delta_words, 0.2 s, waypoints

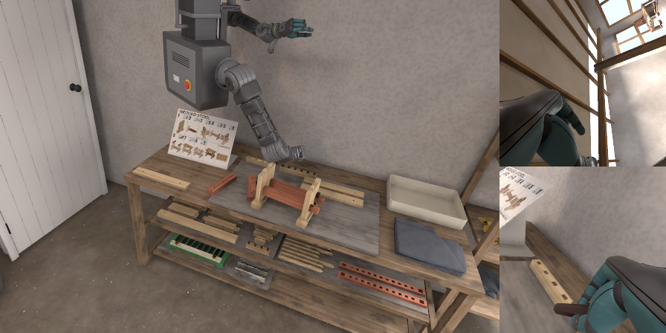R 259 919 1576, -20 94 28, -20 -32 93, 4, tips 16 32 124, 16 59 125, 6 44 65, -10 42 58. L 276 180 1427, 99 0 -13, 11 47 87, 22, tips 16 -21 124, 15 -72 125, 7 -43 74, -10 -40 66. Base. Camera 1811, 5 52 85, 100 -9 0

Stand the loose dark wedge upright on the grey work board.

R left 6 up 3 away 11 tipaway 3 ccw 6 tipright 7 close 4t501506498i501495498m500500501r500500500 B500500500
